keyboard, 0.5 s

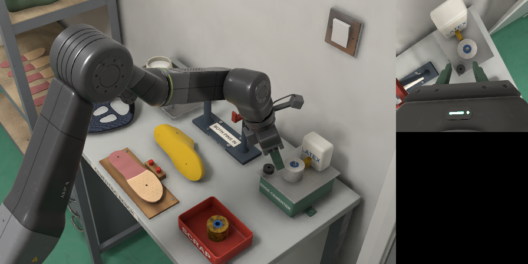R 176 822 853, 34 94 7, 19 0 -98, 50. Base. Camera 953, -1 66 75, 100 1 0

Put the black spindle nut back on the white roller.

> a9 f8 w4 k3 j17 x4
